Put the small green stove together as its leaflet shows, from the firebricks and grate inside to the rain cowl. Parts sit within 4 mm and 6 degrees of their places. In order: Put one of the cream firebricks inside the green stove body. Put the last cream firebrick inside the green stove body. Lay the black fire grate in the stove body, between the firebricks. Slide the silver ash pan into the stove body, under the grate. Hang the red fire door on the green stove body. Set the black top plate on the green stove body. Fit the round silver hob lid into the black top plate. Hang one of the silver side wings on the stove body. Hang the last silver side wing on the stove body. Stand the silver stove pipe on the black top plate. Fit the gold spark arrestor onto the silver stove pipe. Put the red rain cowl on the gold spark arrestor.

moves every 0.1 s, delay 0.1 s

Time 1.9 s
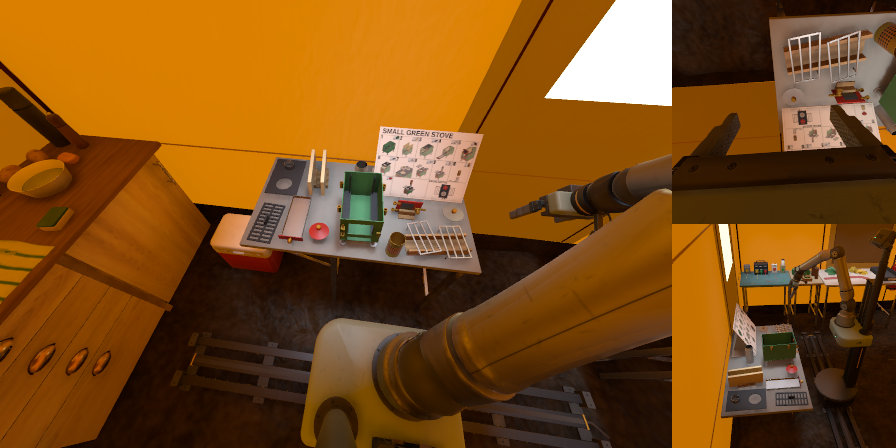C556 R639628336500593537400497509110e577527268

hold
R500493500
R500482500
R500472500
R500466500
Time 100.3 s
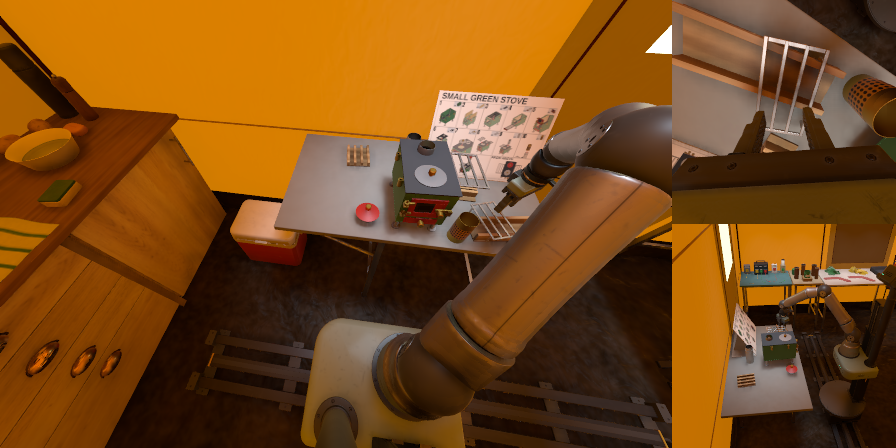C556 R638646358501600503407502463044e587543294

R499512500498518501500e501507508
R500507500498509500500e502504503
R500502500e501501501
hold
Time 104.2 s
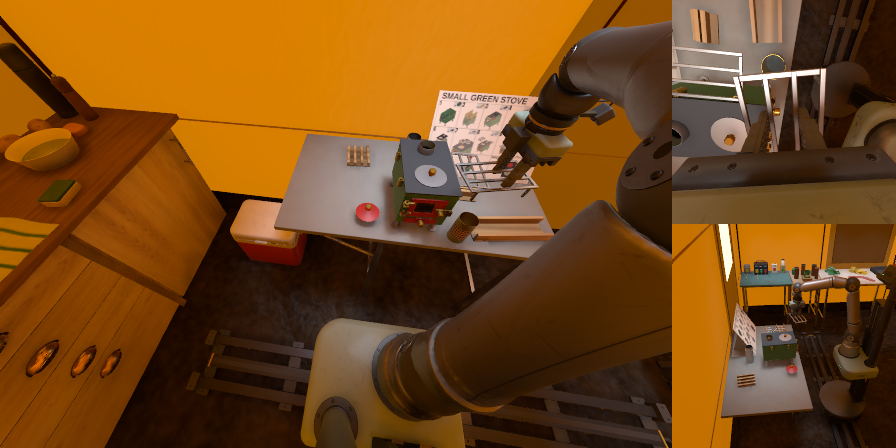C556 R596595342500600500513500401033e555521263

R457502531500472500500
R458506531500473501500e508505517
R459509532500473501500
R461512532500473500500
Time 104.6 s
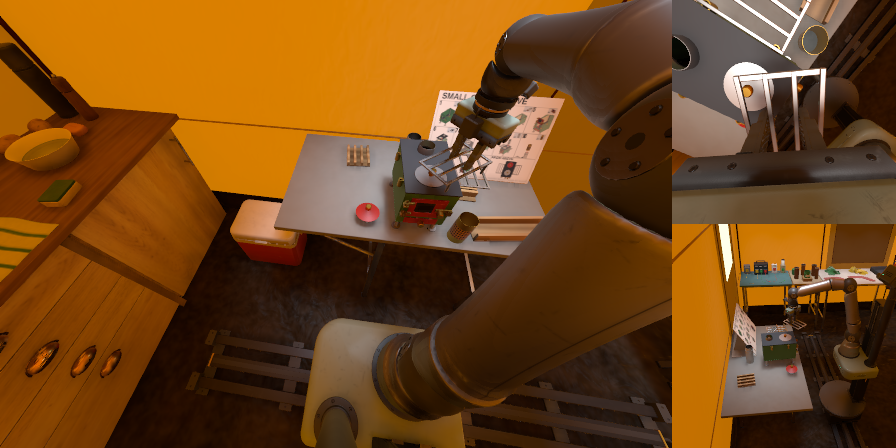C556 R577596355500600499554499416033e556522269

R461514533501472500500
R462516533501472501500
R464519532500473501500
R466521531500473500500
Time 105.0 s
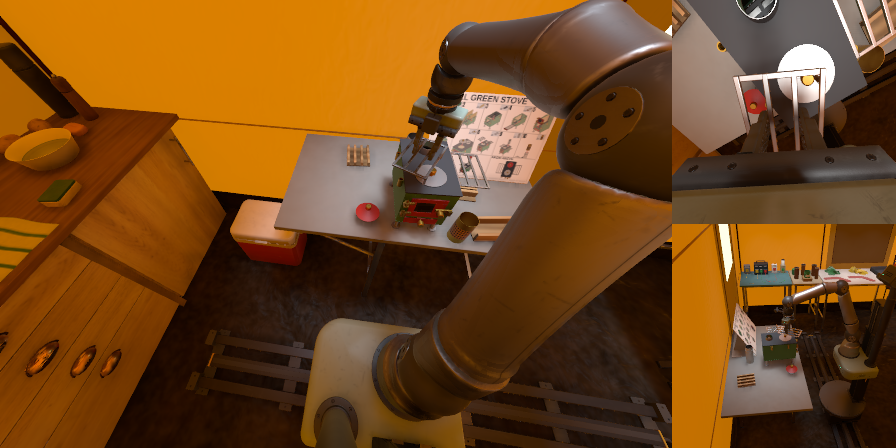C556 R559602370500600499584500446033e559526282

R468522530500474500500
R475520526500479500500
R484516519500485500500
R492507510501492501500
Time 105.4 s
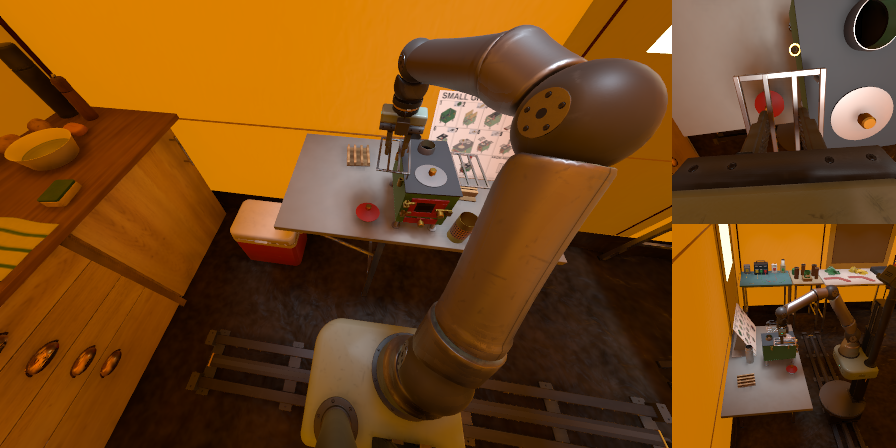C556 R547611382500600499598500479033e561534297

R498502503
R501499499500500500500
hold
R500500501
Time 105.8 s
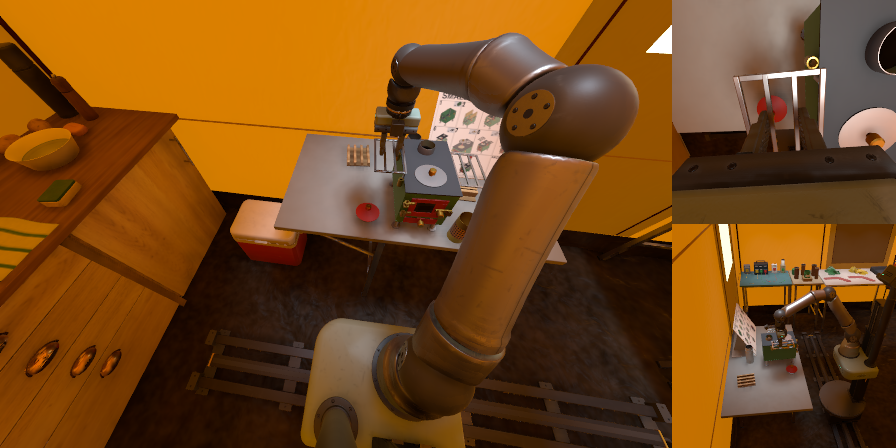C556 R544614386500600499599500489033e561536299

R500504507
R501509512500500499500
R501511508e504508510
R500511502
